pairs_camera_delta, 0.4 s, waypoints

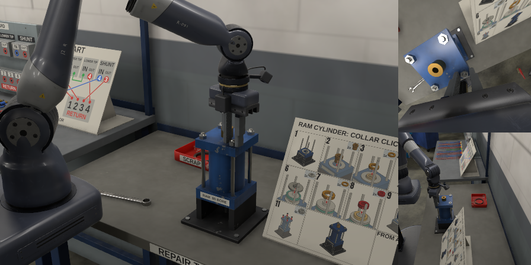R 78 15 1113, 2 93 36, 70 25 -67, 24. Base. Camera 665, -2 -93 -36

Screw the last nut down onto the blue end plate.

position x=+0 y=+0 z=+0 rotation rx=-0.8 ry=-46.4 rz=-18.0 | base forward=+0 left=+0 turn_left=+0.0
